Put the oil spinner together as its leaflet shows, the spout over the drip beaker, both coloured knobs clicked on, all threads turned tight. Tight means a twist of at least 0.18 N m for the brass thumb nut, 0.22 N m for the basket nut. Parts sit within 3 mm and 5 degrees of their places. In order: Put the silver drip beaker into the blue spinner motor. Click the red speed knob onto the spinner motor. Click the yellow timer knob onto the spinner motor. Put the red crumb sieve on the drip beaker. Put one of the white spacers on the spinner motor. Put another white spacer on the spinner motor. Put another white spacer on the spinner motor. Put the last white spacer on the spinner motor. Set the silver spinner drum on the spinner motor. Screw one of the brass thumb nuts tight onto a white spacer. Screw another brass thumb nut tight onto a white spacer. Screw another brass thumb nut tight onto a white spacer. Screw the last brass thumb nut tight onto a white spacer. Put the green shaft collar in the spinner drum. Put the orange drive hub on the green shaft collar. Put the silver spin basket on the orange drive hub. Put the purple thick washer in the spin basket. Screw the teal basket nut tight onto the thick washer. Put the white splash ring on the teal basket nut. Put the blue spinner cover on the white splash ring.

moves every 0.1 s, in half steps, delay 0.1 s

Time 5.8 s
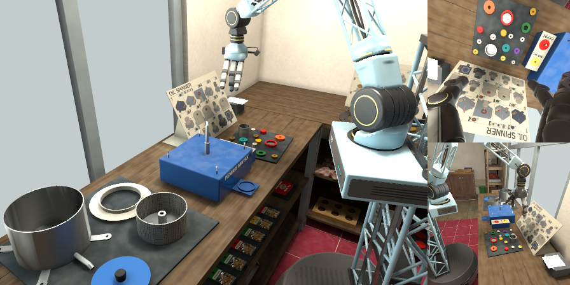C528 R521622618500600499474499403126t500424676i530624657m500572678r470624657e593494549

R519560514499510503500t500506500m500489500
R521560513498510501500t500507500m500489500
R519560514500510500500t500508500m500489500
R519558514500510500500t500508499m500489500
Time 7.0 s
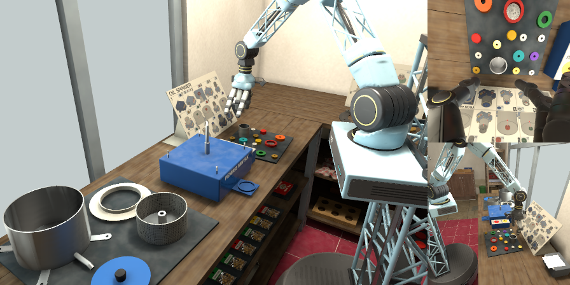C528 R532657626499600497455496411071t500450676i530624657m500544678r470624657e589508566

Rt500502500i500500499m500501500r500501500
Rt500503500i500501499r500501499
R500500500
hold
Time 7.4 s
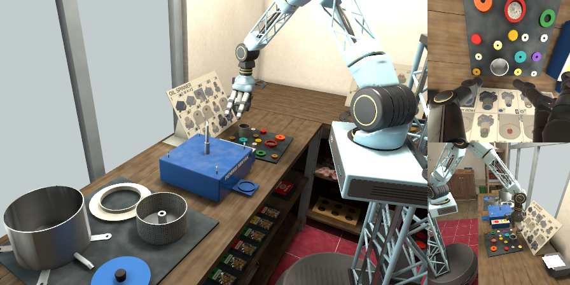C528 R532658627499600497455497411066t500453676i530624657m500542678r470623658e588508567

Rr500503497
R500510500e502510499
R500526500e502524499
R500538500e502536499
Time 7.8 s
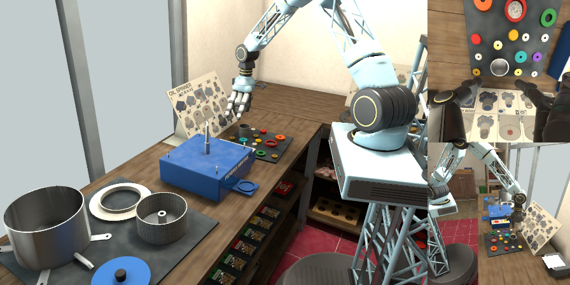C528 R532660627499600497455497411068t500453676i530625657m500545678r470622659e588509567

R500536500e501536497
R502526499e501526497
hold
R500500500
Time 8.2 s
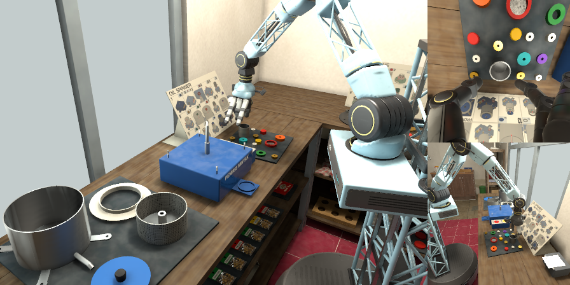C528 R532667627499600497455497411068t500453676i530625657m500545678r470622659e588517567

hold
hold
hold
R504514494t500502500m500498500r500503497
R507528491t500504500i500499501m500495500r500502498
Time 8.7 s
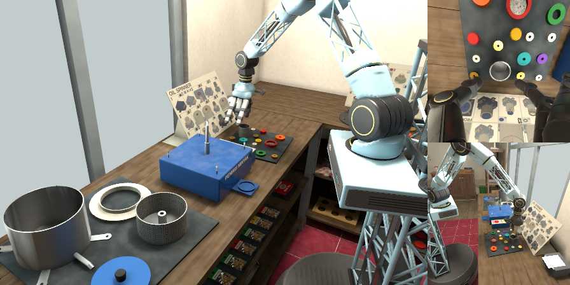C528 R532666627499600497455497411068t500453676i530625657m500545678r470622659e588517567

R508534488t500501500i500500499m500499500r500503497
R507532491t500503500i500499501m500496500r500503498
R506530493501500502500t500499500i500501499m500501500r500505496
R501528497t500499500r500503497
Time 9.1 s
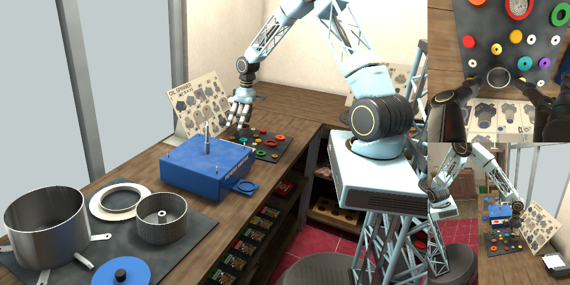C528 R534673625499600497455497411063t500455676i530624657m500542678r470622660e587519568

R500522500t500499500
R500518500t500502500m500498500
R500512500t500506500m500494500
R500508500t500509500m500491500
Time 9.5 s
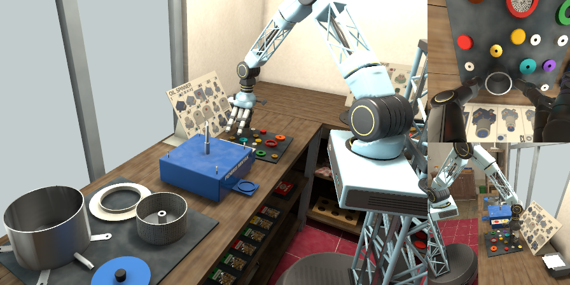C528 R534678624498600497455496411064t500455676i530625657m500542678r470622659e587521571

Rt500507500m500494500
Rt500504499i500498502m500494499r500502498
Rt500507498i500493506m500488497r500499501
Rt500511497m500481495r500495504
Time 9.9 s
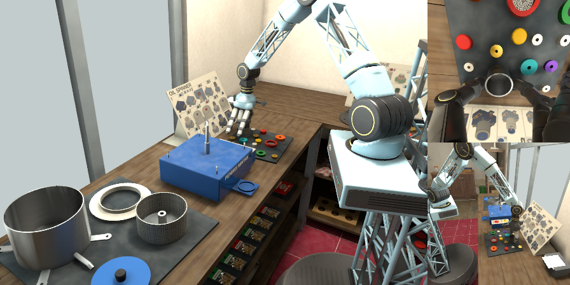C528 R534679624498600497455496411052t500461676i530625657m500537678r470621660e586522571

Ri500492506r500493506
Rt500512497i500492506m500481495r500492506
R499496498i500492506r500492506
R501476497i500492505r500493505
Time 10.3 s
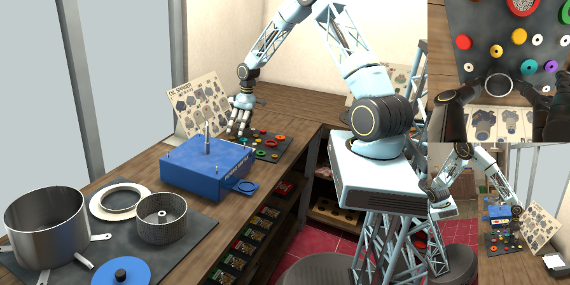C528 R534679624498600497455496411050t500462676i530616664m500535678r470614666e586522571

R502454490i500492505
R506440467500498500500i500492505r500498501
R508438438i500492505
R514442414500496500500i500492505r500499501
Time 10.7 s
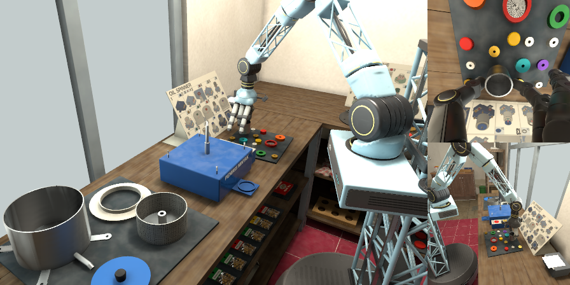C528 R534671621498600497455496411050t500462675i530606671m500535678r470608670e589516566

R515448398500494500500i500494503r500496502
R514454390499494498500
R514458385497496499500r500498501
R514462385497496499500i500498501r500497502
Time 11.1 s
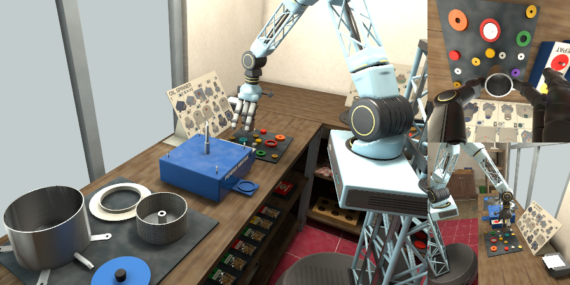C528 R537660601498600498459497409050t500462675i530598675m500535678r470604672e593502550

R514464385497496499500i500497501r500496502
R512468384497494499500r500497501
R511470382497494499500
R508476381497496499500r500498501
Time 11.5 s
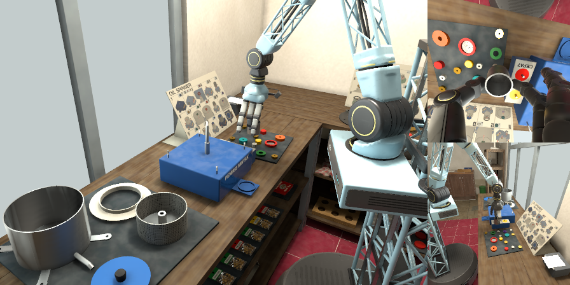C528 R541651573498600498462497407050t500462675i530594676m500535678r470600674e599490529

R506480380497496499500r500496502
R503488379497494499500
R499496379
R491508380498496501500
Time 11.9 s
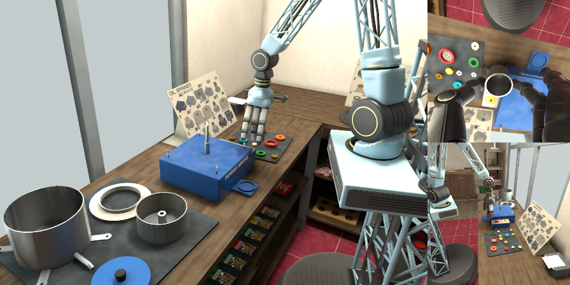C528 R542648551499600498465497406050t500462675i530594676m500535678r470597675e602486517

R484522385498494501500t500512498r500498500
R474540392497494499500
R466556404497496499500e440520528
R459570419497496499500e420534553
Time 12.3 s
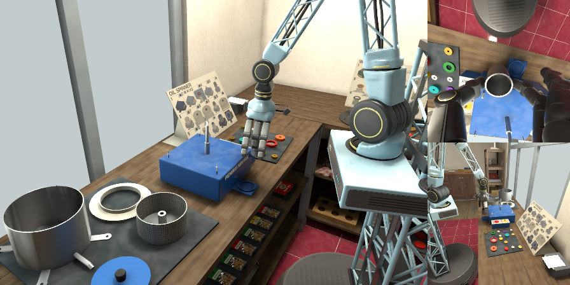C528 R538654524499600498469497405050t500462676i530594676m500535678r470595676e594486511

R456574438498496501500e408544561
R461564460498496501500e417542544
R471548478
R485524489499498503500
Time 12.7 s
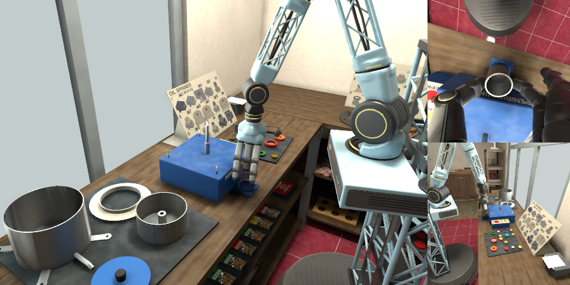C528 R530668513500600497471497404050t500462676i530594676m500535678r470595676e577494520

R494508496
hold
R500500500
hold
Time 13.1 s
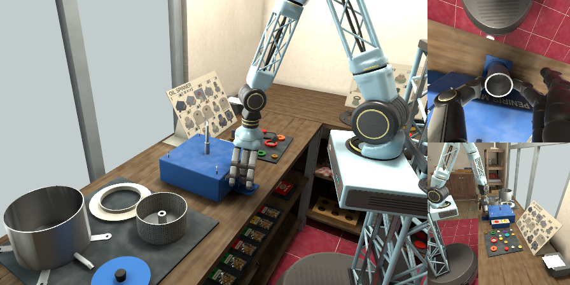C528 R529670512499600497472497404050t500462676i530594676m500535678r470595676e575495520

hold
hold
R503512503
R506522504
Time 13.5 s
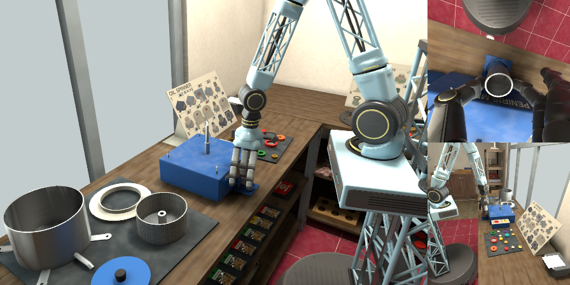C528 R529671512499600497472497404050t500462676i530594676m500535678r470595676e575495520

R506526504
R503524501502500499500
R503518501
R500512500
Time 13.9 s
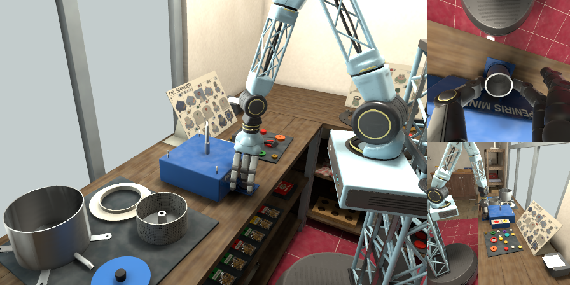C528 R530676512499600497472497404050t500462676i530594676m500535678r470595676e570497521

R500508500
R500510500
hold
hold
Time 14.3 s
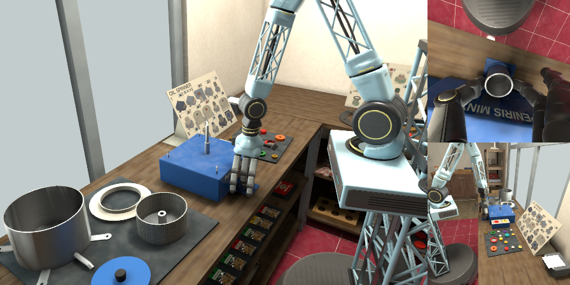C528 R530678512500600497472497404050t500462676i530594676m500535677r470595676e567499520

hold
R500500500
hold
hold
hold
R500500500
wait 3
Rm500483496
R500502500500496500500t500506499m500492499
R501504502500492500500t500499500m500499500
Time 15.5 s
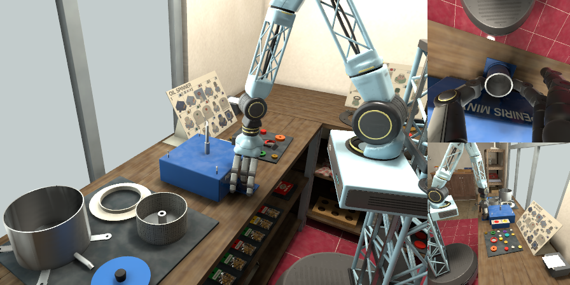C528 R530678512499600497472497404050t500462676i530594676m500535678r470595676e567499520

R501504502500492500500m500501500
Rt500499500
Rt500499500
Rt500498500i500502499m500501500r500502499
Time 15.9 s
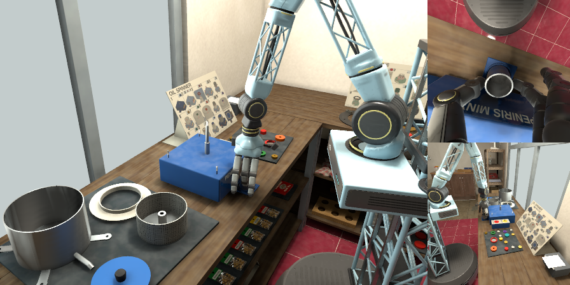C528 R530678513500600497476497403054t500460676i530594676m500537678r470595676e567499521

Rt500495500i500506497m500505500r500505498
Rt500495500i500516491m500506500r500515492
Rt500497500i500520488m500504500r500517491
R500490500i500519488r500516490
R500466500i500515489r500514490
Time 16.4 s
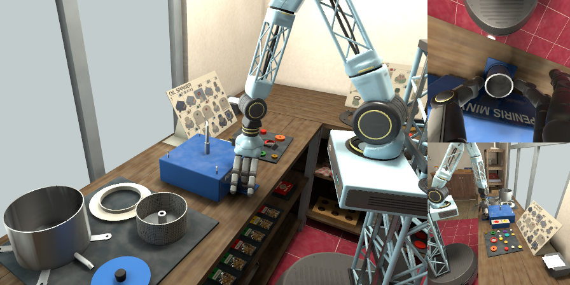C528 R530678513500600497476497403063t500456676i530611667m500542678r470610668e567499521

R500442500500502500500t500503500i500511492m500498500r500513490
R502430504500504500500t500506500m500494500
R506428515500506500500t500510500m500491500
R515432541498512501500t500501500m500499500e581464476
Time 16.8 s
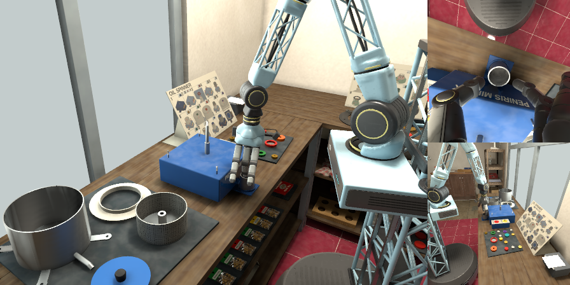C528 R530666513499600498474498403057t500459676i530625657m500539678r470625657e579493519

R523438570498520501500t500505499i500498502m500494499r500498501
R529450594500524500500t500502500i500499500m500498500r500499500
R534462607499526498500t500505500m500496500
R535474613499526498500i500501499m500496500r500502499
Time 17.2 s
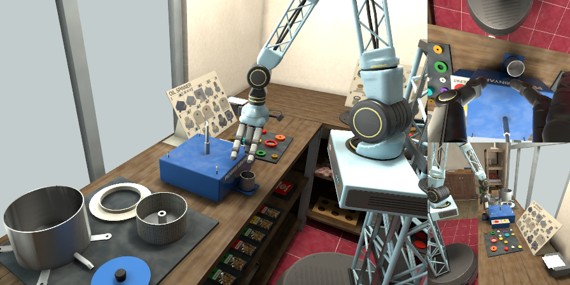C528 R536653532498600497458497409046t500464676i530621660m500534678r470623657e598486516

R536484615500526500500t500504499i500502498m500494499r500500501
R535490618502526499500t500501500i500504496m500500501r500501500
R535498618502526499500m500500501
R530506618502526499500t500505499i500503498m500494499r500498502
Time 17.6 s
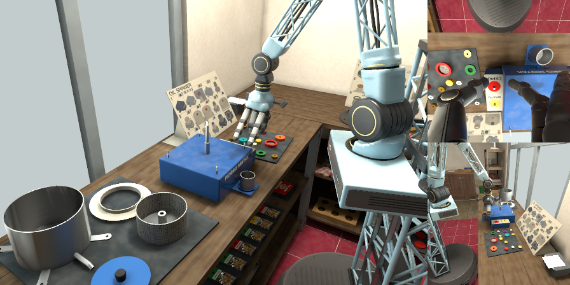C528 R543650554498600497444496417041t500467675i530620661m500531678r470625657e602487520

R530514618502526499500t500500501m500499500r500500499
R529522616502526499500i500505496r500501499
R527528615502526499500t500498501
R524534614502526499500r500504496
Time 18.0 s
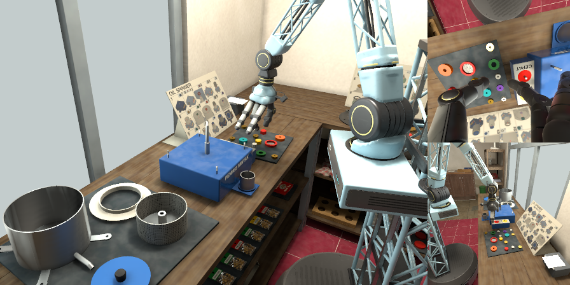C528 R549655581497600497427496432039t500467676i530624657m500530678r470622659e602493536

R523540612502528499500r500503497
R523544610502528499500i500502498
R520548609502526499500r500504497
R520550609503526501500
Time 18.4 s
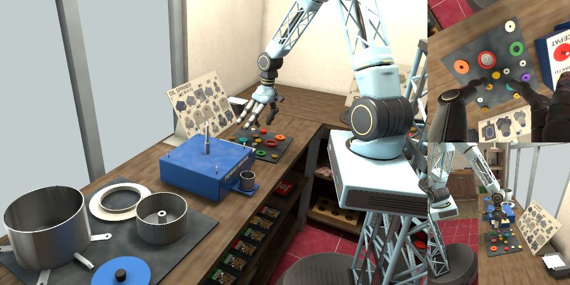C528 R554662602497600497416496446039t500467676i530623658m500530678r470622659e601499549

R519552607503528501500r500502498
R519550601503528501500
R516544589502524499500
R513534571502518499500
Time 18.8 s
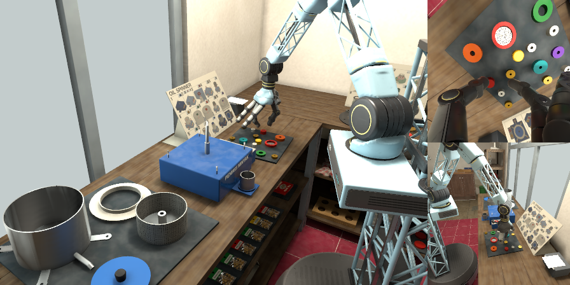C528 R558673624497600498407496464039t500467676i530623659m500530678r470625657e599511564

R507522547503512501500
R502510521
hold
hold
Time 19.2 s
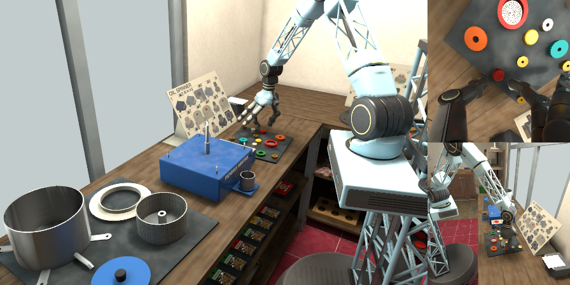C528 R559677633496600498405496470039t500467676i530623659m500530678r470625657e599518571

hold
hold
R501518497t500501500i500502498m500499500
R501536497
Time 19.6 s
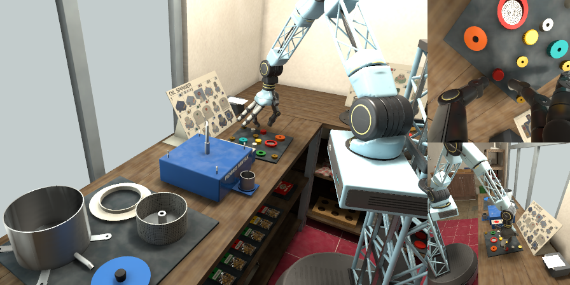C528 R559678633496600499405496470039t500467676i530623659m500530678r470625657e599518572

R502540499
R500530500t500502500i500502498m500499500
R502518499t500506500m500495500
R500510500
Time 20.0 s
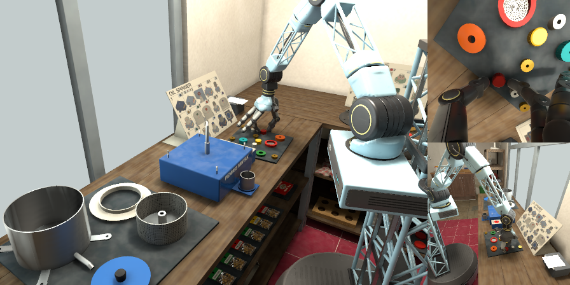C528 R559685632496600499405496470037t500469676i530622659m500529678r470625657e597521575

Rt500506500m500495500
Rt500506500m500495500
Rt500502500m500495500
Rt500503498i500502498m500495498r500499501
Rt500506497i500499501m500489496r500494505
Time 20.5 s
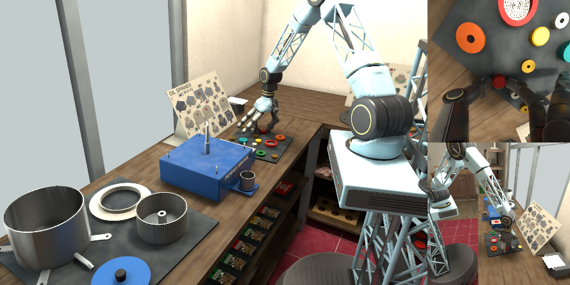C528 R560686632496600499405496470027t500474677i530622660m500524679r470625657e597522575

Rt500510496i500495504m500485494r500493506
R502496499i500492506m500486495r500493506
R500476496500504500500t500510497i500491507r500492506
R496454491500508500500i500492506r500492506
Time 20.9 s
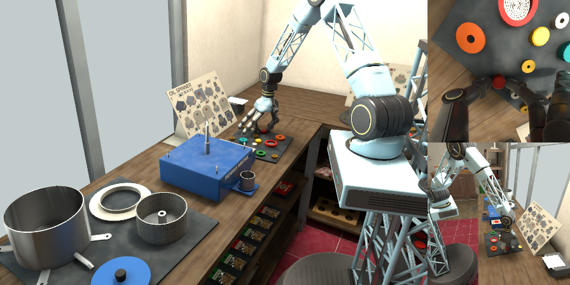C528 R560685632496600499405496470025t500475675i530615665m500523678r470618663e597521574

R483438466500520500500i500492505r500492506
R470436439499530498500i500496502r500492505
R459444413499538498500i500498501r500492505
R453458398500540500500i500495503
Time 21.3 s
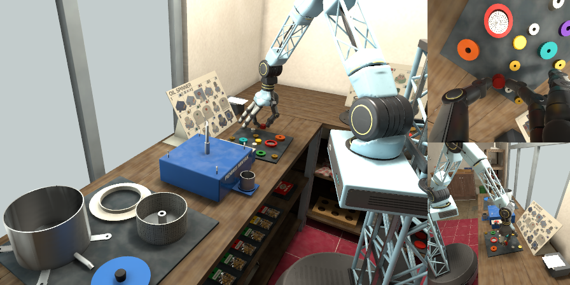C528 R555672623497600500401497487024t500475675i530607671m500523678r470607670e593510561

R450470393500540500500i500493504r500494503
R450476391497540499500
R448476392497542499500r500495502
R450474391497542499500i500497501r500495502
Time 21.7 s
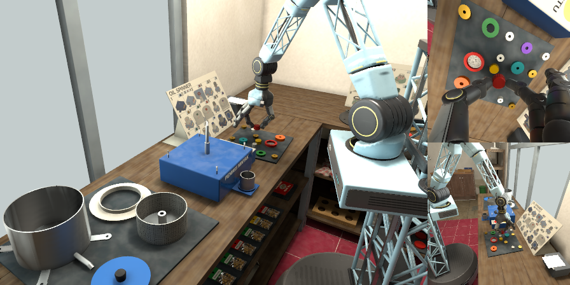C528 R546667603497600501401496514024t500475675i530601674m500523678r470601674e587503548

R450472393500540500500r500495502
R452472397500538500500
R453474400498536501500i500497501
R455476404498534501500
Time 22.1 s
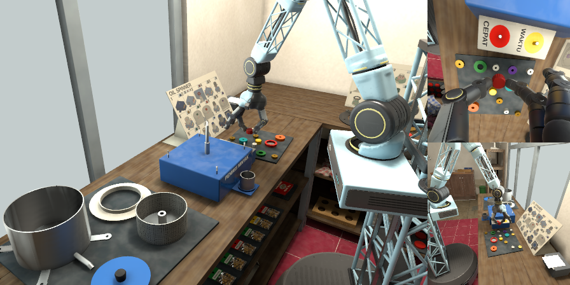C528 R536661581497600502410496543024t500475675i530598675m500523678r470596676e580496529

R465482422498528501500
R473486442498522501500
R485494469497512499500
R493498488497504499500
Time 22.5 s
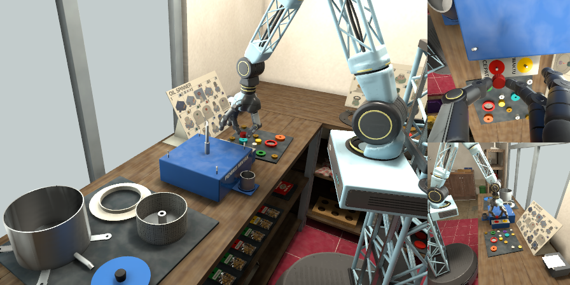C528 R528657564497600503421496562024t500475675i530596676m500523678r470595676e579492517

hold
R500498500
hold
hold
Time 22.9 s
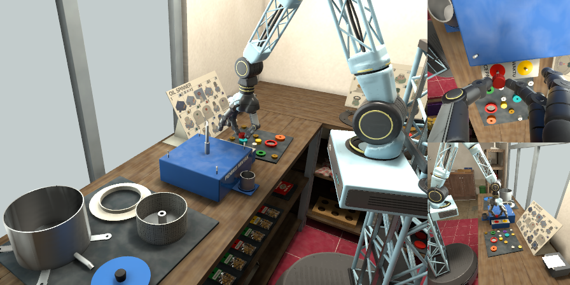C528 R528657562498600502423497563024t500475675i530596676m500523678r470595676e578492516

R503518501501500502500
R503534501503500501500
R503542501
R503540501501500502500
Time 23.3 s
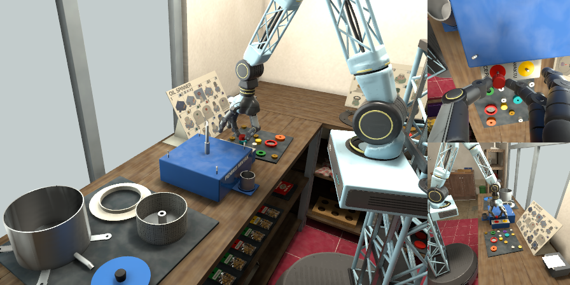C528 R528661562497600503423496563024t500475675i530596676m500523678r470595676e575495519

R503530501501500502500
R502520499
R499514498
R500512500
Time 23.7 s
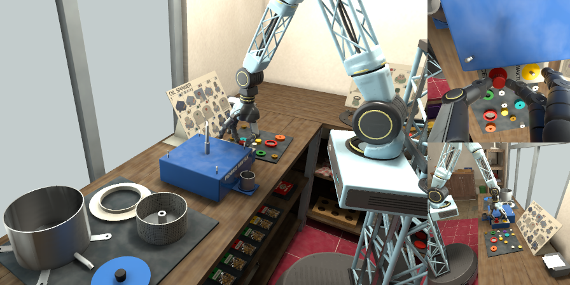C528 R528667562496600503423495563024t500475675i530596676m500523678r470595676e572497522

hold
R500502500
hold
hold
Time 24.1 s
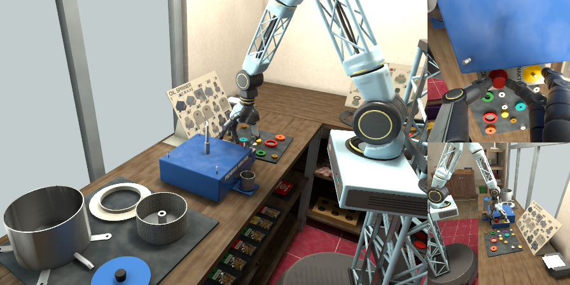C528 R528668562496600503423495563024t500475675i530596676m500523678r470595676e571497522

R500506500t500511497m500483494
R500512500t500517494m500475489r500501500
R500516500m500474489
R500514500t500517494m500473489r500499500
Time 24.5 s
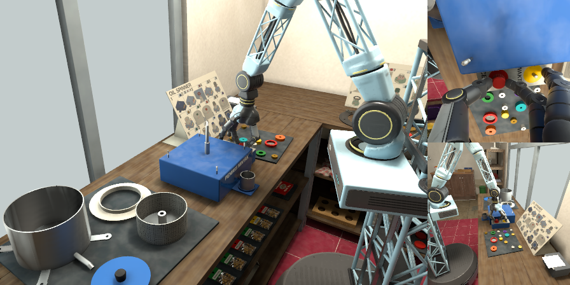C528 R528670562496600503423495563024t500476675i530596676m500523677r470595676e570498523

R500516500i500499500
R500520500
hold
hold
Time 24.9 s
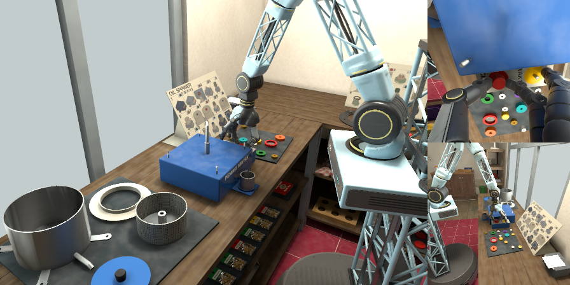C528 R528671562496600503423495563023t500476675i530595676m500522677r470594676e569499524

R500510500
R500504500
R500498500
R500492500
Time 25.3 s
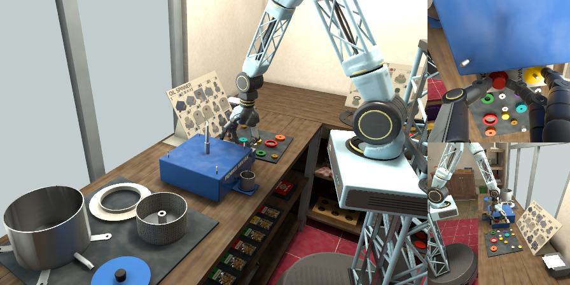C528 R528670562496600503423495563023t500476675i530594676m500522677r470594676e570499523

hold
R500494500
hold
Rt500518493m500474489
Rt500514495m500480492
R500498500t500505499m500493498
R500500500t500499500m500501500
hold
Rt500499500
Rm500500499
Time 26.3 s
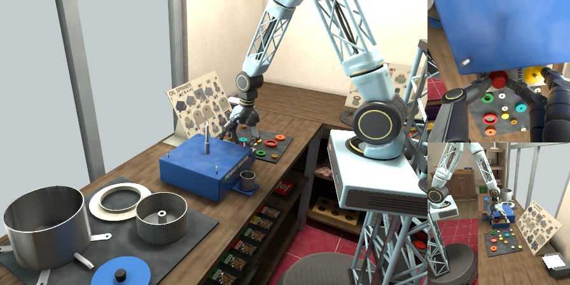C528 R528670562496600503423495563028t500473676i530594676m500524678r470594676e570498523

Rt500497500i500502499m500503500r500502499
Rt500495500i500511495m500505500r500511495
R500490500t500497499i500513494m500503500r500513494
R500468500t500496499i500515491m500504500r500515491
R500452500t500497500i500516490r500516490
R503454501500498500500i500515490r500514490
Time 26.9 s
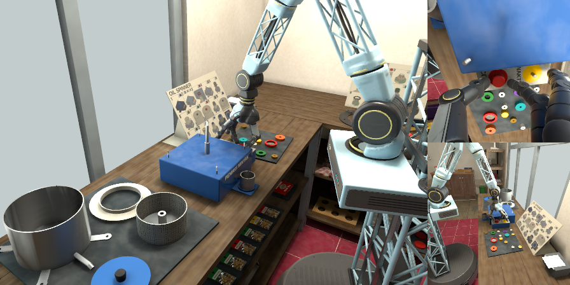C528 R528667563496600503423495563036t500469676i530607670m500528678r470607670e572497521

R507470512500492500500i500511491r500511491
R519486535499478498500i500505495r500505495
R528498556499466498500i500505496r500505496
R536510569499458498500i500503497
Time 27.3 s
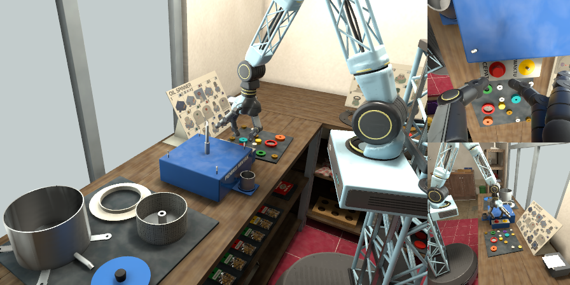C528 R531660567496600503416495554040t500467676i530619662m500530678r470618663e579494522

R540516574499452498500
R542524578502450499500i500505496r500504496
R542534580502448499500i500503497
R542540580500446500500i500506494r500503497
